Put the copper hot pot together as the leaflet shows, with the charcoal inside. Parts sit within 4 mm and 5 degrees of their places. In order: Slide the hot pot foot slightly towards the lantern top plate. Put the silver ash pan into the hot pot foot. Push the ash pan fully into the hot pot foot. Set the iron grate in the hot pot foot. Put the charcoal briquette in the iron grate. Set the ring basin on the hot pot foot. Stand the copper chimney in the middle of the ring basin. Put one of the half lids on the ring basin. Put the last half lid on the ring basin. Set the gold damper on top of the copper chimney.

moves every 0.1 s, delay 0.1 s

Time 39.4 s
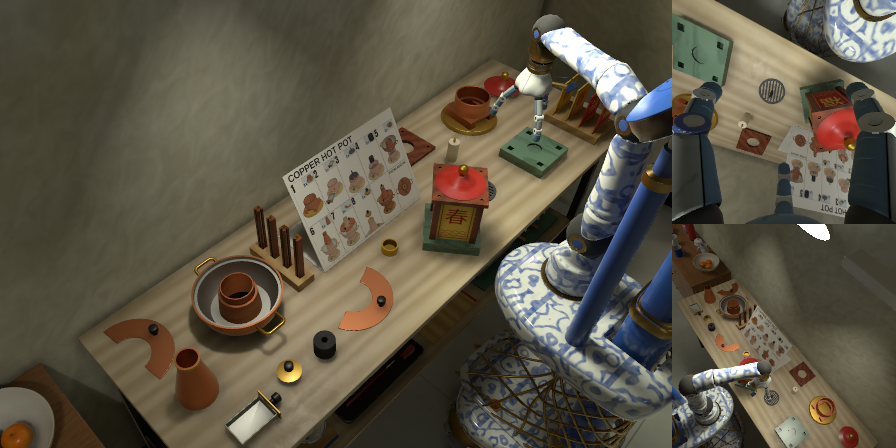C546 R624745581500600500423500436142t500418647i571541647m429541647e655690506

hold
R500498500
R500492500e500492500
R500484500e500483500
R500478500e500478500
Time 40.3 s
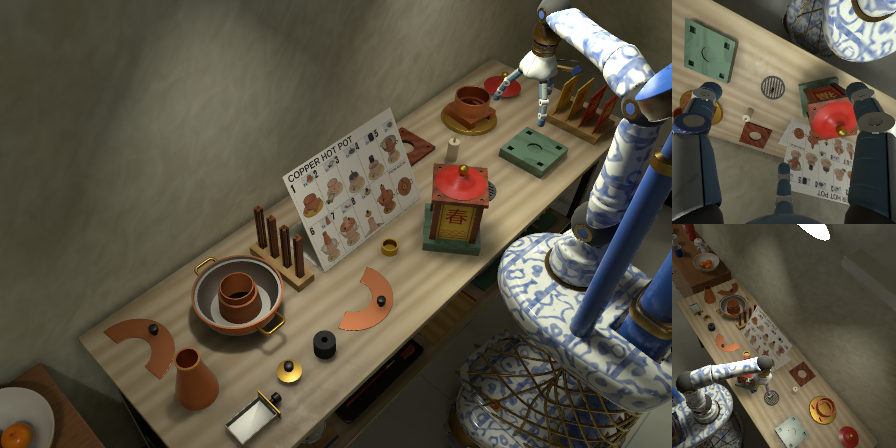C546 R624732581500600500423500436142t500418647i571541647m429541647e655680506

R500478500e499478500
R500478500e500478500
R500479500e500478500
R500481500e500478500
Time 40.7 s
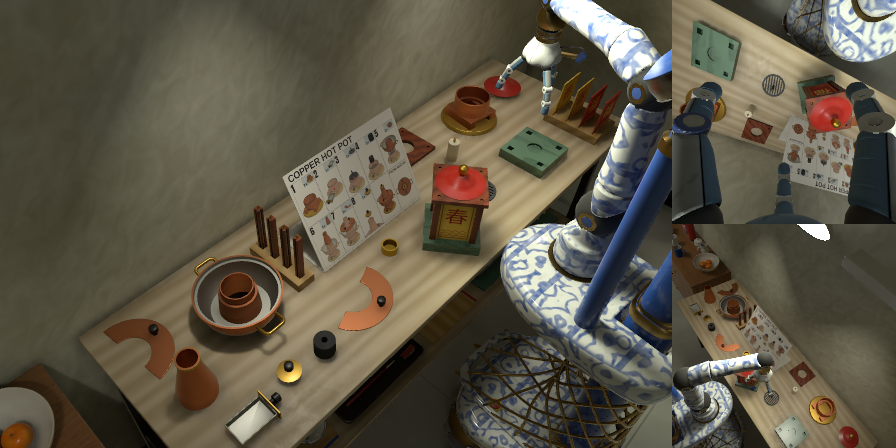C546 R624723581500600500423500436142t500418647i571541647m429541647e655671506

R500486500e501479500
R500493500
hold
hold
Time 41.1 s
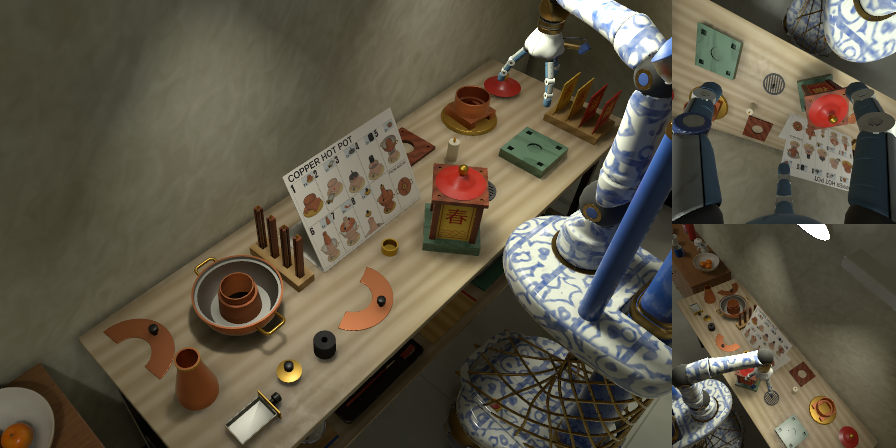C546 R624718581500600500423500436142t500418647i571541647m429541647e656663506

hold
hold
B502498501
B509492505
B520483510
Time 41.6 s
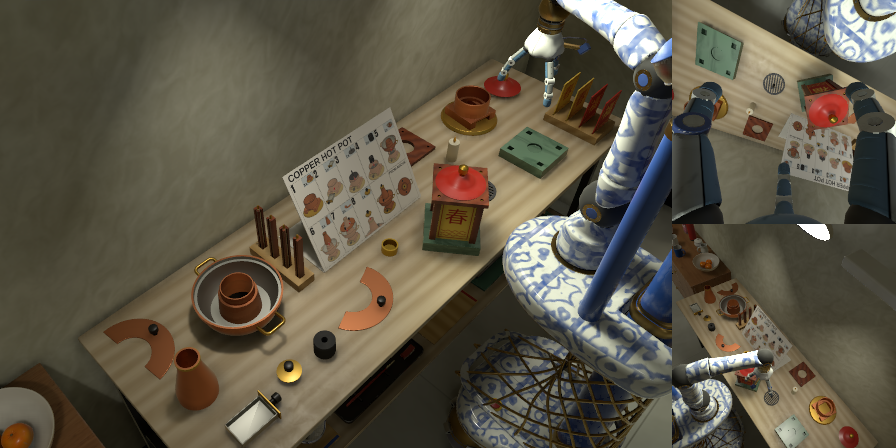C546 R624718581500600500424500436142t500418647i571541647m429541647e656663507

B530474515
B537468518
B540466519
B539466519
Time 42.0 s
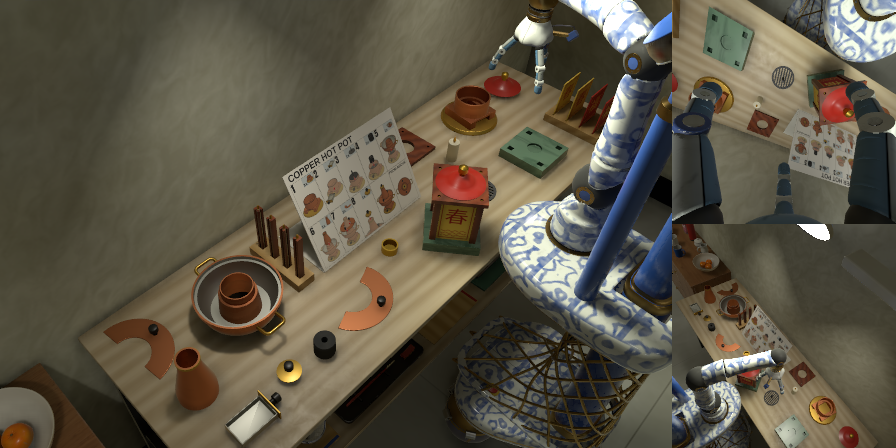C546 R620718597500600500427500432142t500418647i571541647m429541647e655663521

B535470517
B528475514
B518484509
hold
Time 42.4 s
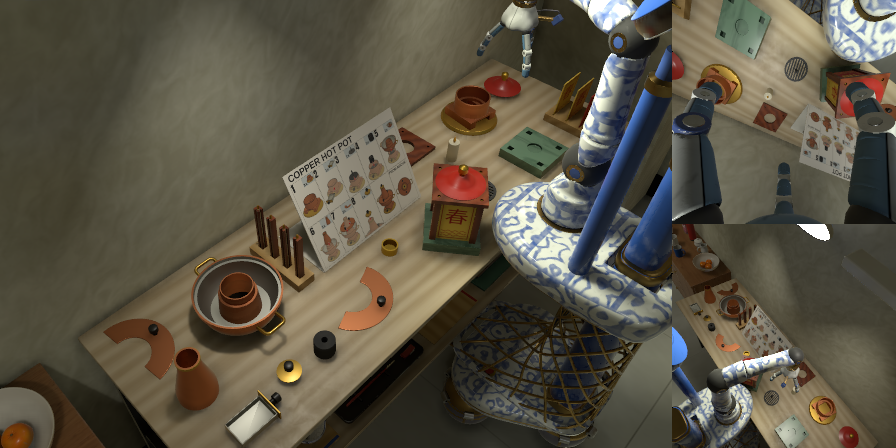C546 R615718614500600500430500429142t500418647i571541647m429541647e654663540

hold
R500500499 B500500500
R500506507500501500500t500505500i496498500m504498500
R500514517500502500500
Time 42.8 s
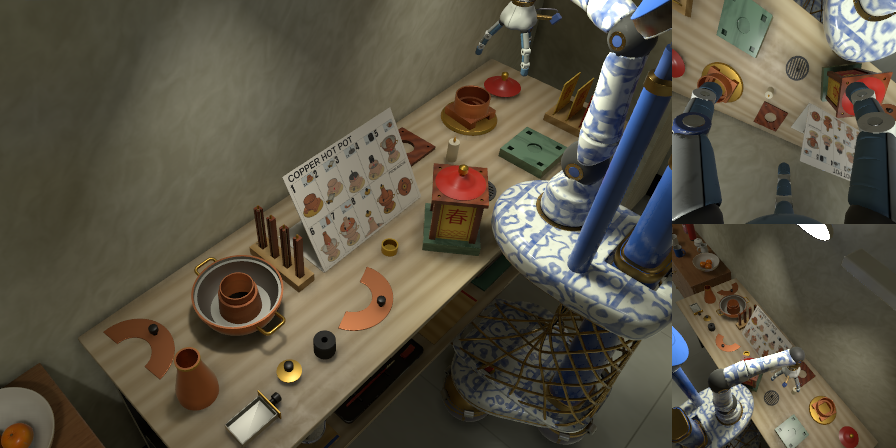C546 R615718614500600500430500429142t500418647i571541647m429541647e654663543

R500523527500504500500t500504500i496498500m504498500
R501530535500505500500t500506502i491495503m509495503
R500537543500505500500t500501500i499499500m501499500
R501540546501506500500t500506501i491495502m509495502
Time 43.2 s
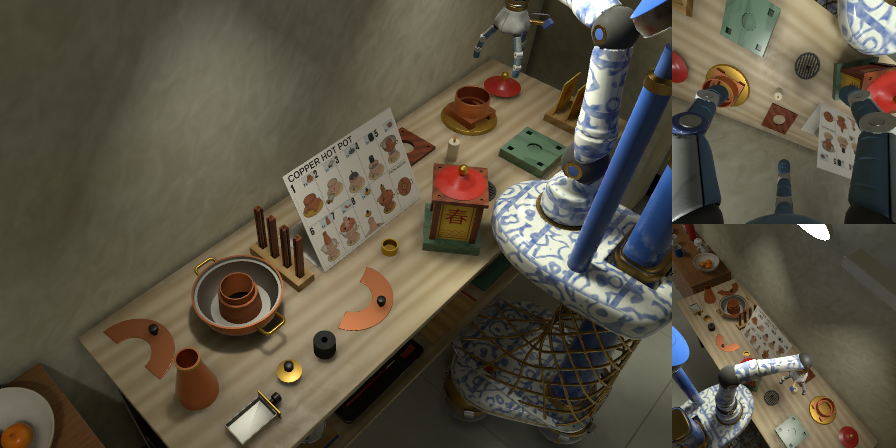C546 R615729627500600499426500433131t500426648i563537648m437537648e648664550

R501540546501506500500t500515502i480488502m520488502
R501539546501506500500t500497499i504502498m496502498
R500541547501507501500
R500540546502507501500
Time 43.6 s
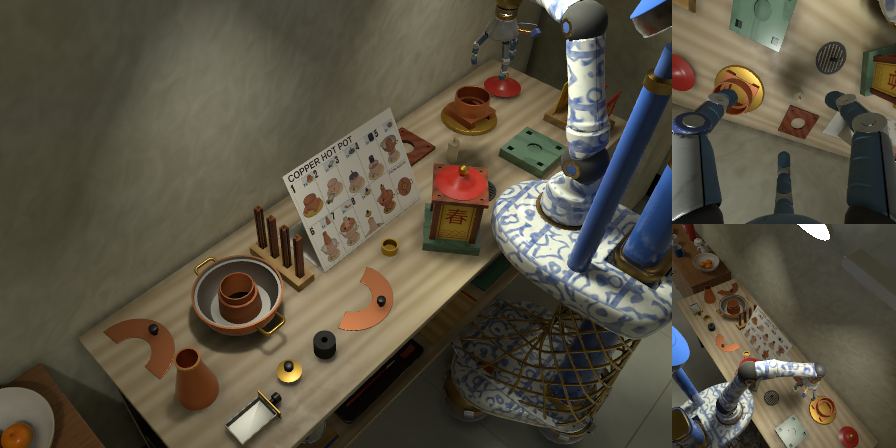C546 R616746646501600499420500439117t500430648i556532649m444532649e637669567

R501540546502506500500t500497499
R500540546501506500500
R500540547501506501500
R500540546501506501500
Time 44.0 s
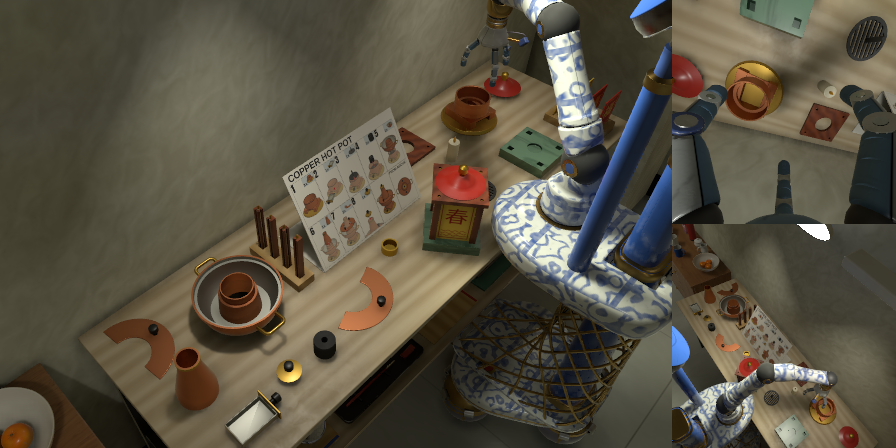C546 R616763665501600499415500447135t500424647i566538646m434538646e630680586

R501541547501506500500
R500541546501506500500
R500542539502506501500
R500541530502504501500
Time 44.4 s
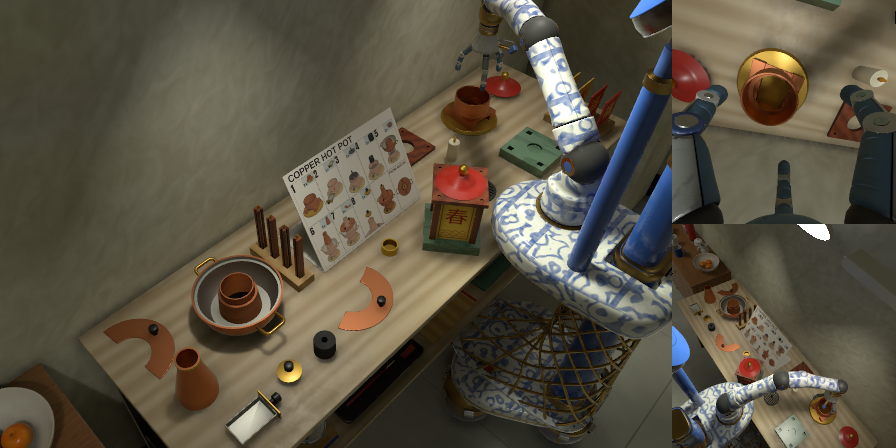C546 R616781685501600499411500455136t500424647i566538646m434538646e628699604

R500534519
R500524510501501500500
R499512504
hold
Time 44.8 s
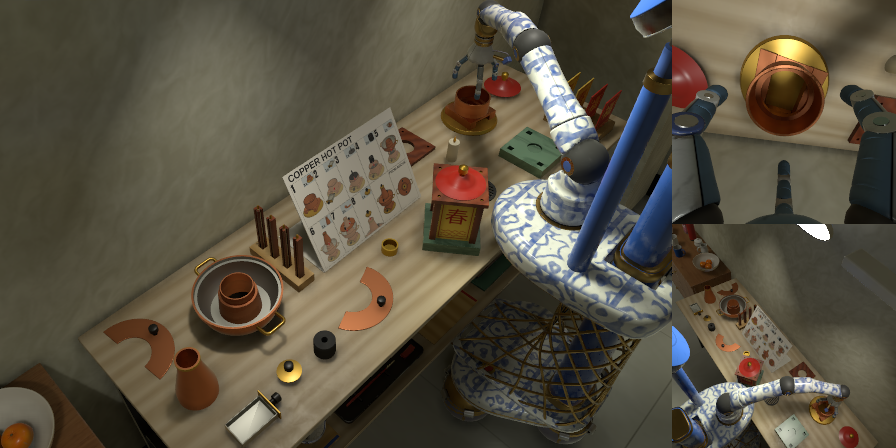C546 R617794691500600500410500457136t500424647i566538646m434538646e628713613

hold
hold
hold
R500509498501501500500t500504500i497498500m503498500
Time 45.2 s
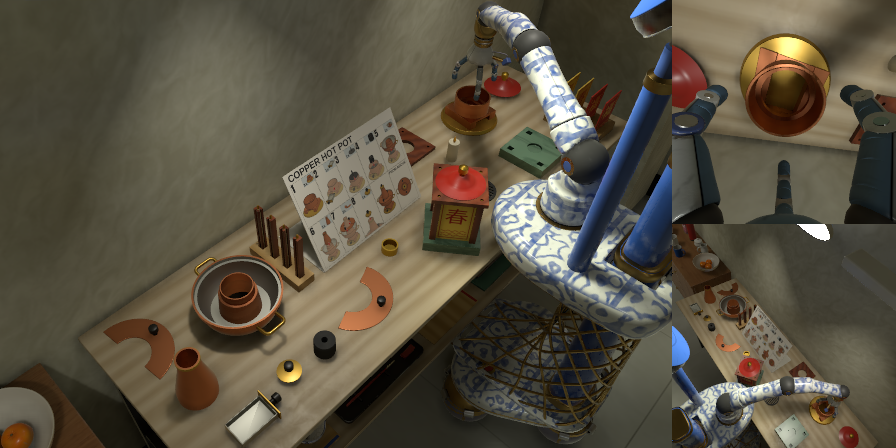C546 R616794692500600500410500457136t500424647i566538646m434538646e628713613

R500519496t500506500i495497500m505497500
R500524496i495497500m505497500
R500524498t500503500i495497500m505497500
R500520499i495497500m505497500
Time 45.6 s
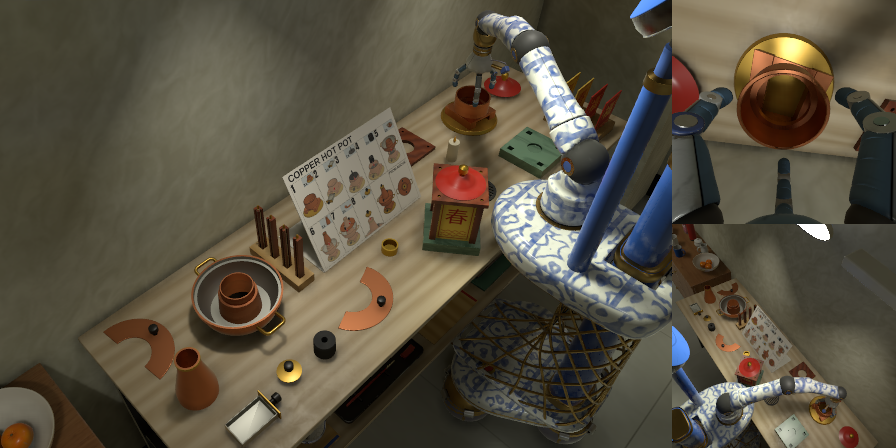C546 R617802690500600501409501458124t500430647i560535646m440535646e628714613

R500515500t500502500i495497500m505497500
R500508500t500502500i495497500m505497500
Rt500503500i495497500m500500501
Rt500504501i492496501m508496501
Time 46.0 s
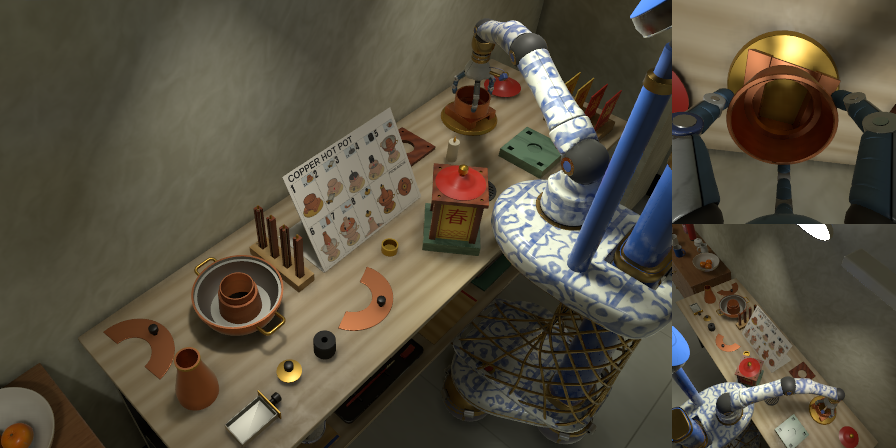C546 R616807690500600501409501458117t500432647i556532646m443533646e627716614

Rt500517501i477487500m524486500
Rt500529500i463479496m539477495
Rt500532499i459476493m542475493
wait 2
R498496498501505500500e493496496
R494491496501511500500
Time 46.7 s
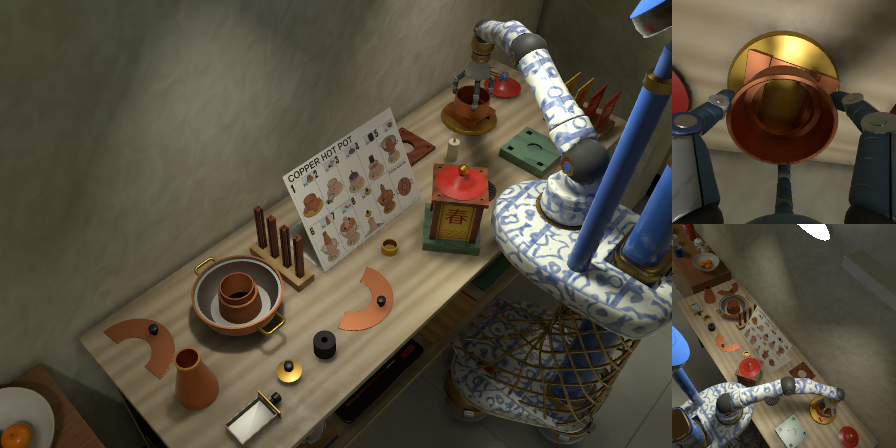C546 R616807690500600501409501459112t500434647i554531646m445532647e627716614

R489490493500519501500
R485491492500525501500i457480493m538475493
R485494494501523501500
R489498495501517500500i458478492m540476492
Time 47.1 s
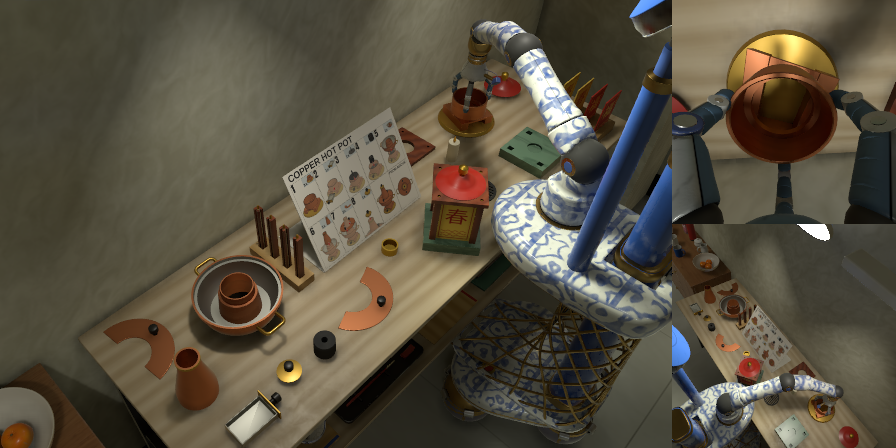C546 R612807688500600501401500485112t500433647i555530647m446532647e623715612

R493500497500510500500
R495502498
hold
Ri457481493m538476493
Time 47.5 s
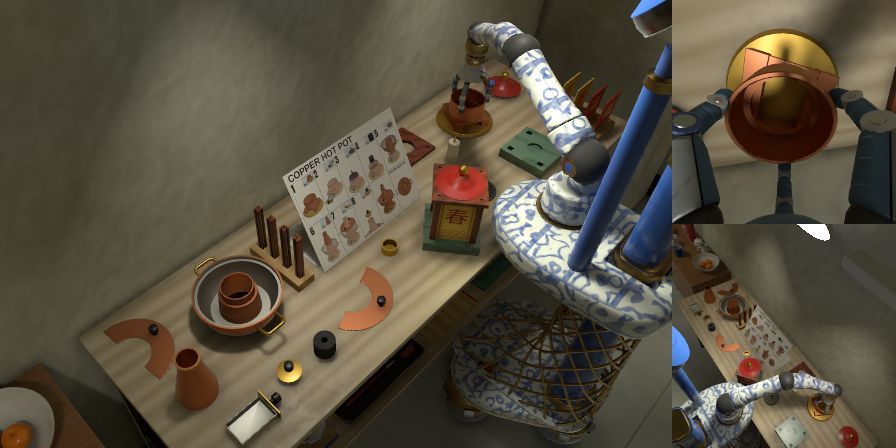C546 R611807687500600501400500496112t500432647i556528647m447531647e621715611

R497502499
hold
Rt500525501i468485497m530482497
R499500499t500509501i489494501m511494501
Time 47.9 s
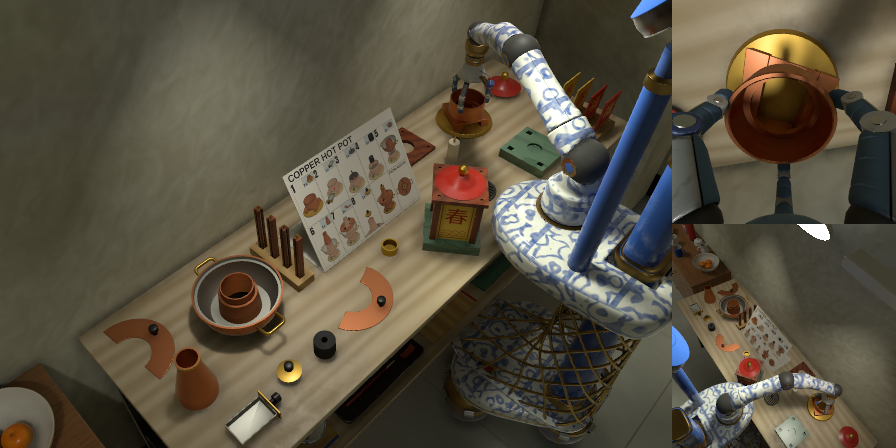C546 R611807687500600501400500497112t500432647i555529647m446531647e621715611

R500498499t500499500i501500500m500501500
Rt500499500m500501500
Rt500499500i502500500m499501500
Rt500498500i502501500m499501500
R501499500t500496500i505503500m496502500
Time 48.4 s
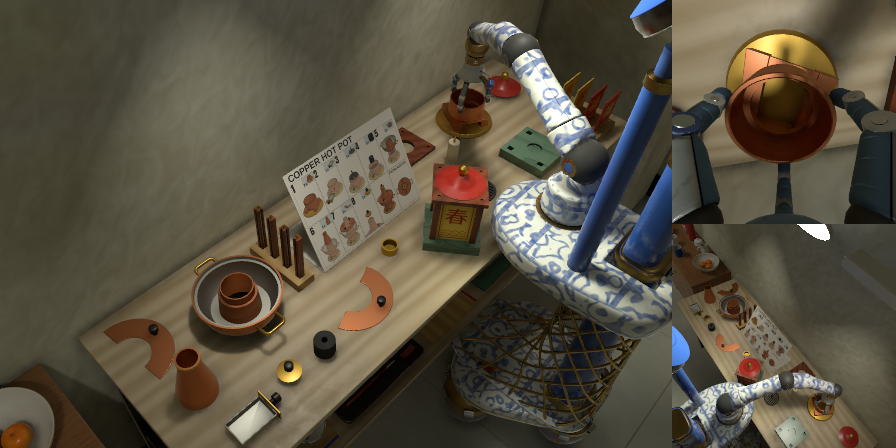C546 R611807687500600501400500497118t500429646i557530647m443533647e621714611

R501500500t500493500i507506500m492505500
R501498500t500497500i506506500m493504500
R500490500
R500478500t500502500i501502500
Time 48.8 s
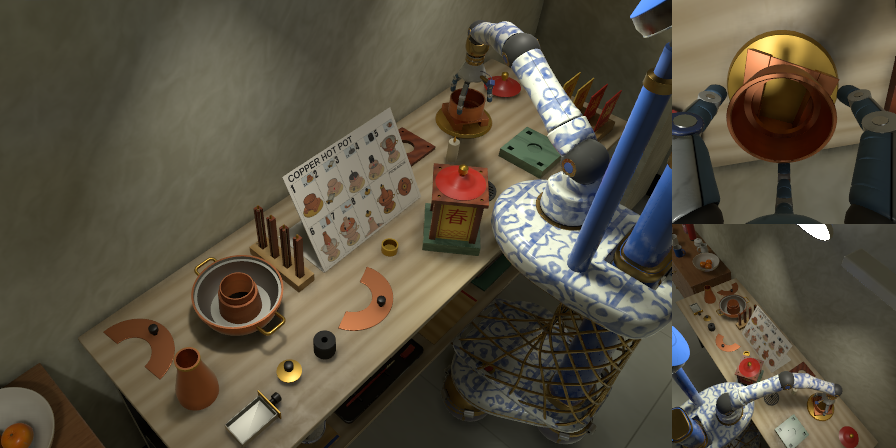C546 R611806687500600501400500497133t500424646i564536647m436537647e621714611

R500463498
R498452494500499500500
R491454480500497500500
R483462464500496500500
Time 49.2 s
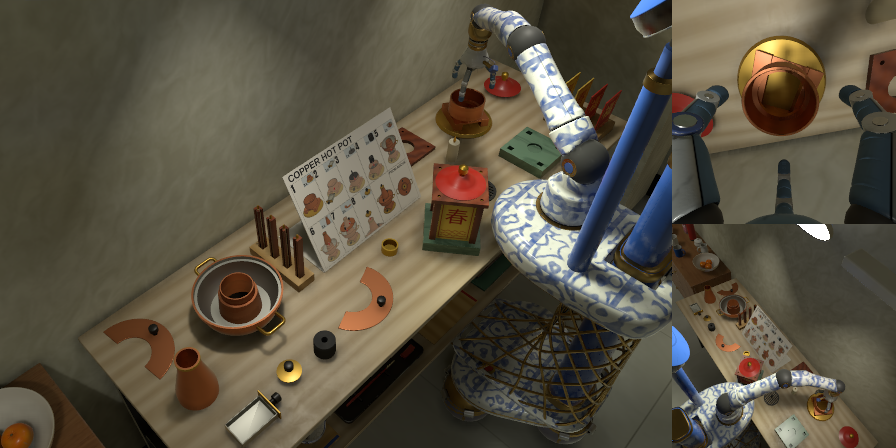C546 R610790685500600502400500496133t500425646i565537647m436537647e622707607

R477474450499495500500e489459459
R475484445499495500500
R473489442499494500500
R473490442499494500500
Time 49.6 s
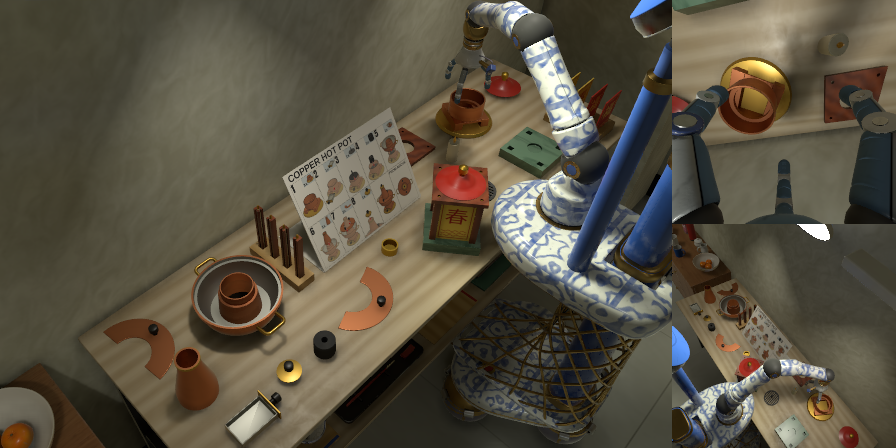C546 R600780664499600502401500489133t500425646i565537647m436537647e619690591

R473490441499494499500
R473490442499494499500
R473490442499494500500
R473491442499494500500
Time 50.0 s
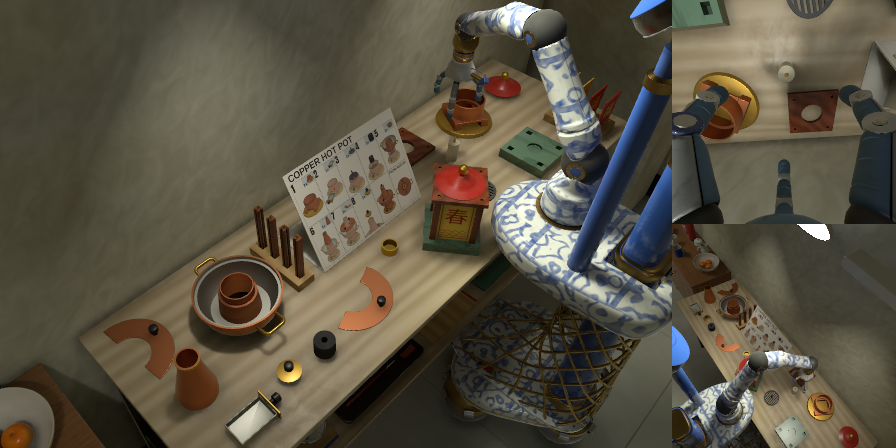C546 R589776640500600502402500480133t500425646i565537647m436537647e619678574

R473490442499494500500
R473490442499494500500e507488470
R474490442499494500500
R473490442499494500500
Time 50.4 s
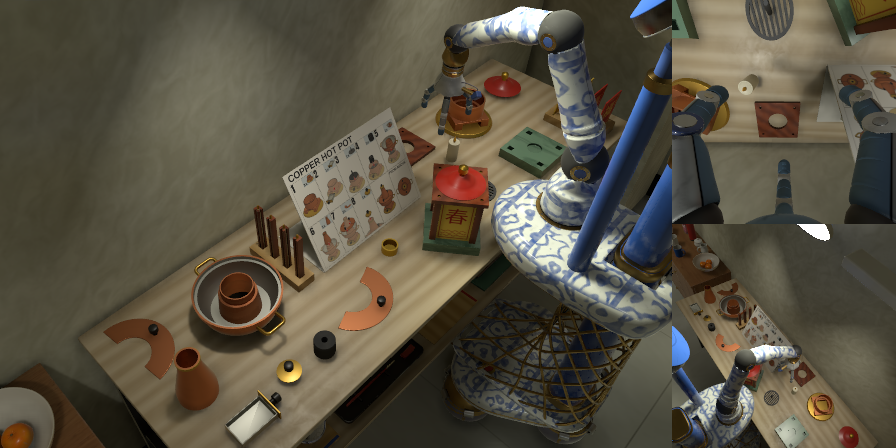C546 R577771616499600502404500472133t500425646i565537647m436537647e623671560

R473490443499494500500
R474490443499494499500
R474490442499494500500
R473490442499494500500
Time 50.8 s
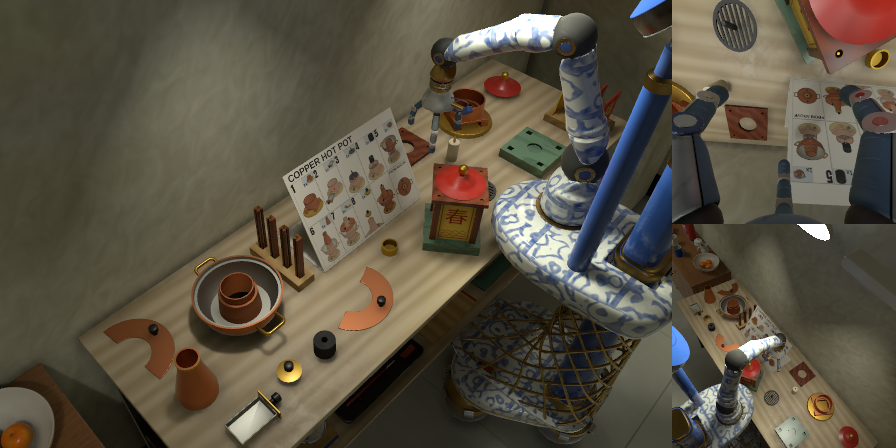C546 R566767591500600502407500464133t500425646i565537647m436537647e627668551

R474491443499494500500
R473491443499494500500
R473494443499494500500
R474499443499494500500
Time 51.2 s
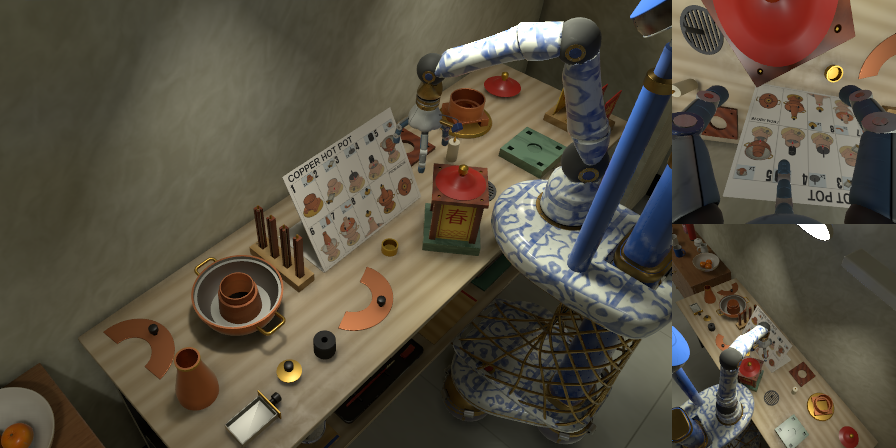C546 R554763567500600501410500456133t500425646i565537647m436537647e627668545

R474506444499494501500
R474510444499494501500e480509483
R475512447499494500500
R477512451500495500500
